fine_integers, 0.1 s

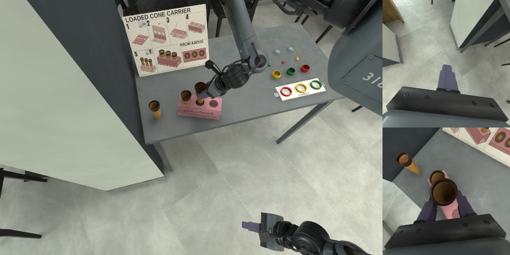R 48 -465 157, 13 -57 -81, -98 -21 0, 47. L 361 -9 107, 28 -50 -82, -87 -50 0, 0. Base. Camera 454 -177 833, -32 -28 -91, -65 76 -1
4797,-46523,15716,20786,-16732,6810,4684,36145,-866,10703,23685,-13746,7457,0,0,0,0

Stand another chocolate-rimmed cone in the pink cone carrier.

4678,-46469,14099,20683,-16635,6943,4668,36116,-813,10705,23690,-13748,7455,2,2,2,2
